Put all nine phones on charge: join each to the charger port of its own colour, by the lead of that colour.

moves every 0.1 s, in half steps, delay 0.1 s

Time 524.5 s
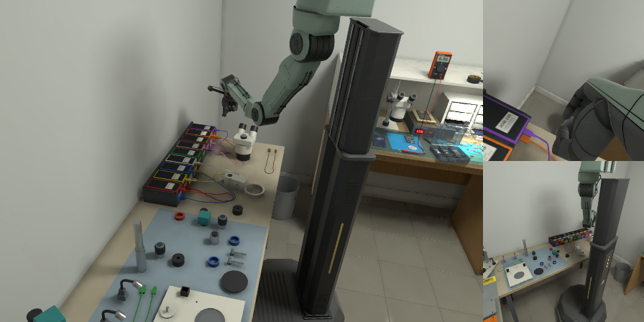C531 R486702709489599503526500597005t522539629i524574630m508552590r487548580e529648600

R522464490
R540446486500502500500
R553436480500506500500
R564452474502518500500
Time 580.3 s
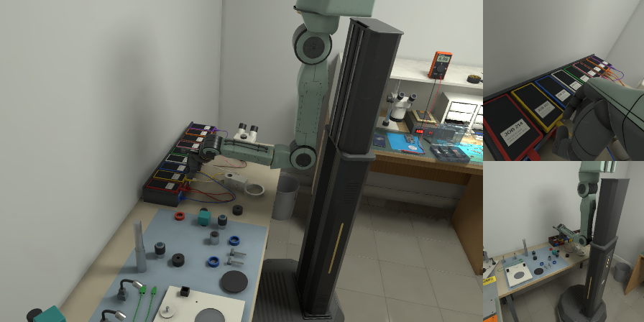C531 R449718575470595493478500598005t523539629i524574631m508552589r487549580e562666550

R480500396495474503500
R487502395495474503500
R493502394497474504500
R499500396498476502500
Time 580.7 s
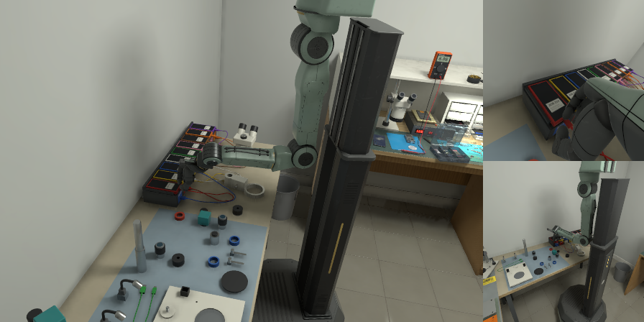C531 R445718552470594486460501592005t523539629i524574631m508552589r487549580e562665551

R503500394498476502500
R505500395497474504500
R507502395495474503500
R509502394496474501500
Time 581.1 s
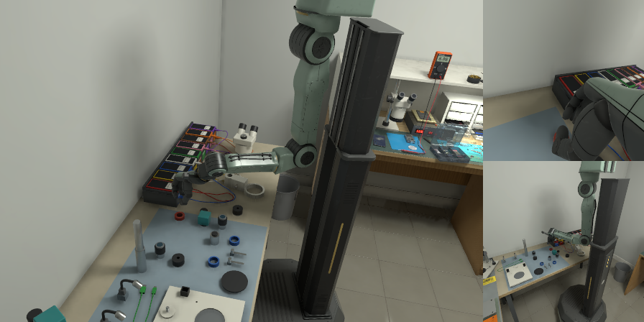C531 R446718529471594481444500583005t523539629i524574631m508552589r487549580e561666553

R509500394498476502500
R509502396498476502500
R506508401498478502500
R506514411498480502500
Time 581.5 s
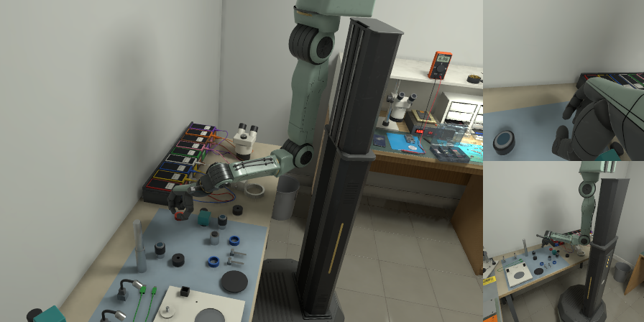C531 R448718506474593475431500572005t523539629i524574631m508552589r487549580e556666551

R502522439
R499526467
R499518485498498500500
R499506496
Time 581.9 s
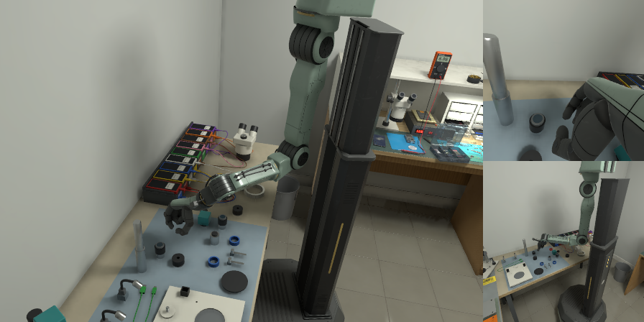C531 R449723494475593473426500567005t523539629i524574631m508552589r487549580e553666548

hold
hold
R500504500
R500518500e500518500
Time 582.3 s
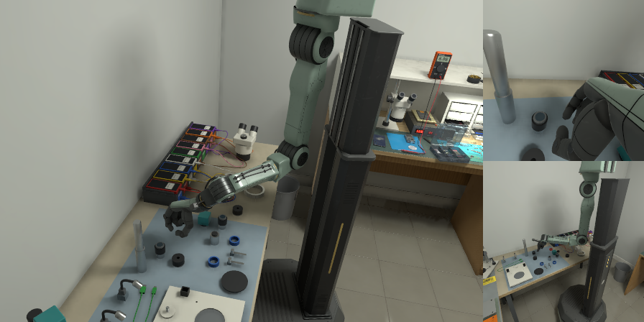C531 R449723494475593472426500567005t523539629i524574631m508552589r487549580e553666548

R500532500e500536500
R500538500e500544500
R500532500e500536500
R500520500e500520500
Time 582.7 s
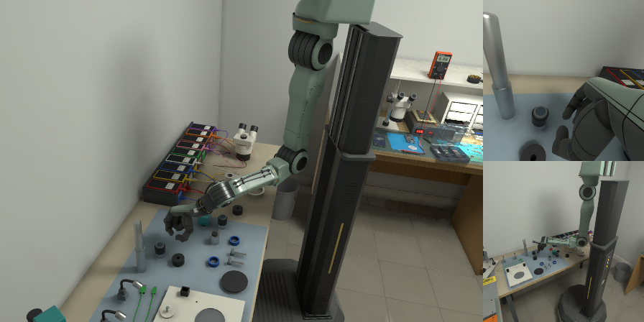C531 R449730494475593472426500567005t523539629i524574631m508552589r487549580e553674548

hold
hold
hold
hold
R498482487
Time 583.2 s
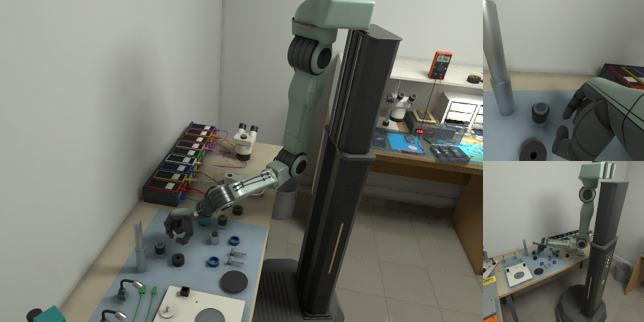C531 R449732494475593472426500567005t523539629i524574631m508552589r487549580e553674548

R500466471
R519470449500494500500
R543482431498488500500
R555490419498482500500
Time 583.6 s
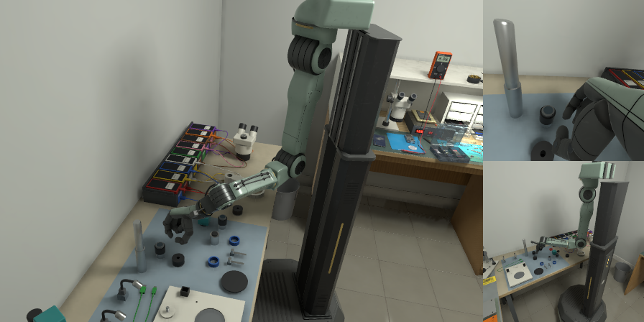C531 R450726488475593472424500566005t523539629i524574631m508552589r487549580e552674547

R554496415498480500500
R525500409498476502500
R484502407496474501500
R445502419496476499500
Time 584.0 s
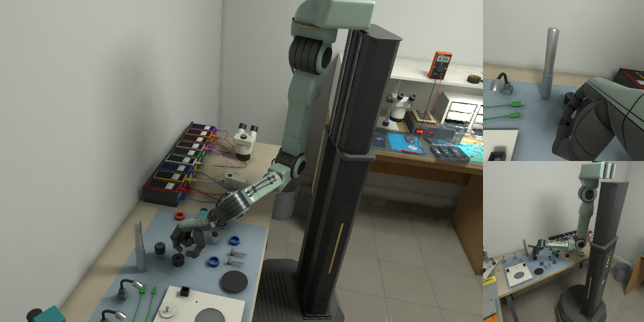C531 R459725466480592467414500552005t523539629i524574631m508552589r487549580e548674541

R421502435498478500500
R421512445498482502500
R435524450498488502500
R461530461
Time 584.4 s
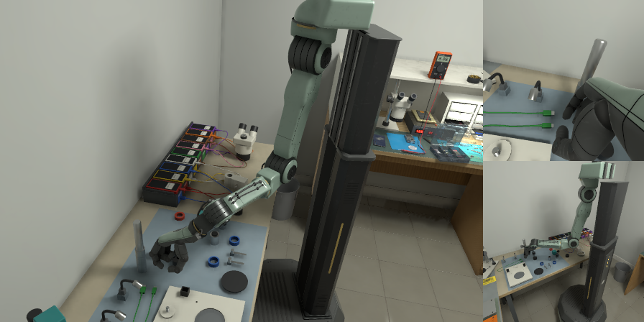C531 R444727452485592463408500538005t523539629i524574631m508552589r487549580e537671529

R485530474
R496520489
hold
hold
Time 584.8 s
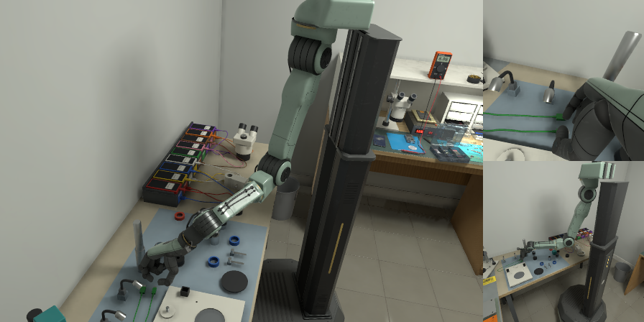C531 R441732446485592463407500537005t523539629i524574631m508552589r487549580e534669525

hold
R489510496500498498500
R477520491502498498500
R470524488504498499500
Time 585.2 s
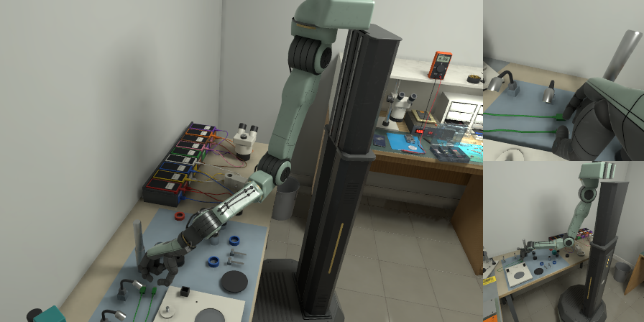C531 R439734446486592463407501536005t523539629i524574631m508552589r487549580e532668523

R470524488504500499500
R471522490
R477522493
R481522494
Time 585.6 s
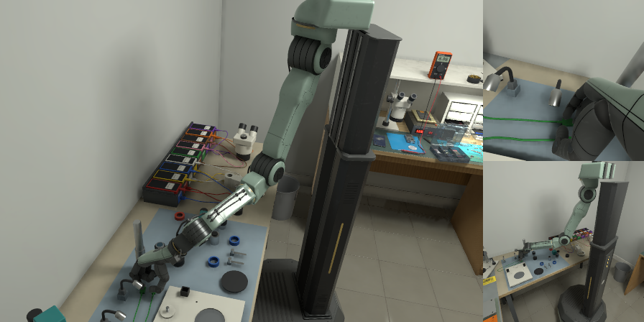C531 R433739444487593465407500536005t523539629i524574631m508552589r487549580e526665518

R485520493
R491520496
R495518497
hold
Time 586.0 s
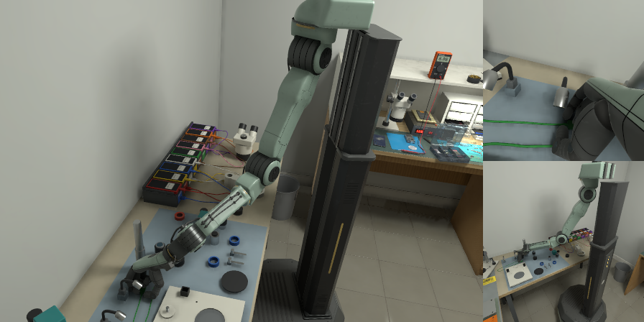C531 R430744443487593465407500536005t523539629i524574631m508552589r487549580e522662514

R502504500
hold
Rt499499500
Rt499500500i500498500
Rt500503500i501495500
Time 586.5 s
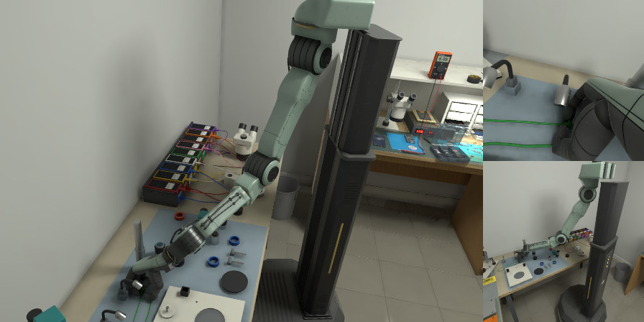C531 R430744442486592465407500536004t523539628i524574630m508552589r487549580e522662514

hold
Rt500504500i501495500
Ri500495500
Rt499503500i500495500
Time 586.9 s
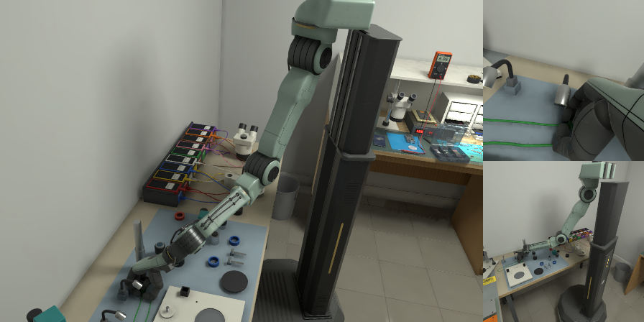C531 R430744442486593465407500536000t523543628i525568631m508552589r487549580e522662514

Ri500495500
Rt499503501i500495500
Rt500503501i501495500
Rt499504501i500499500
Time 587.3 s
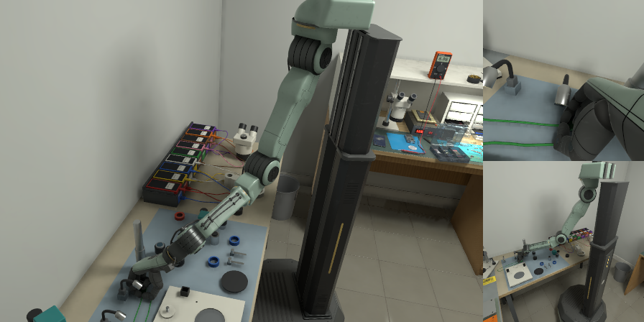C531 R430744442486592464407500536000t522545629i525563631m508552589r487549580e522662514

Rt500500499i500499499
Rt500503499i501496498m500500499r500500499
Rt500503498i501495497m500500497r500500497
Rm500500496r500500496
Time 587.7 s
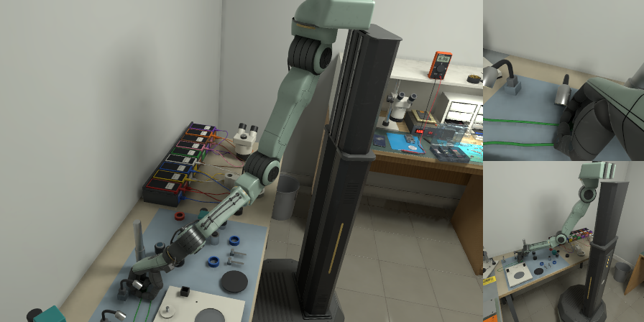C531 R430744442486593465407500536000t523545628i525562631m508552588r487549578e522662514

Rm500500496
Rm500500496r500500497
Rm500500497r500501497
R500500502m500500498
